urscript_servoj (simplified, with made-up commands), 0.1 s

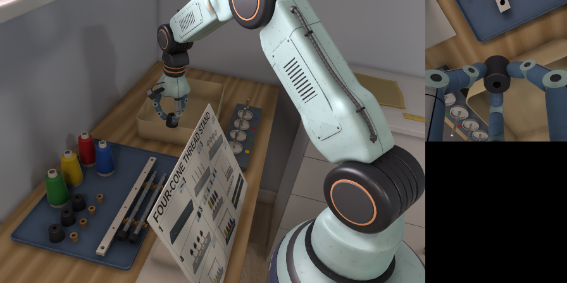R joints 38 43 81 5 51 12, 457 -364 159, 0 0 -100, 60 -80 0, 27, tips 0 -21 146, 19 11 146, -19 11 146. Torso joints 305. Base. Camera 185 462 751, 13 -78 -61, -96 -24 10
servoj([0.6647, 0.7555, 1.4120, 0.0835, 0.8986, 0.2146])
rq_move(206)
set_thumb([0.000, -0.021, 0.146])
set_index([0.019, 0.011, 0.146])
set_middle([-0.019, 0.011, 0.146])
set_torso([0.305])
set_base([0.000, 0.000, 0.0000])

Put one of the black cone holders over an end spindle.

servoj([0.7629, 0.7382, 1.4196, 0.0836, 0.9211, 0.2134])
rq_move(232)
set_thumb([0.000, -0.011, 0.142])
set_index([0.006, 0.004, 0.140])
set_middle([-0.006, 0.004, 0.140])
set_base([0.000, 0.000, 0.0001])
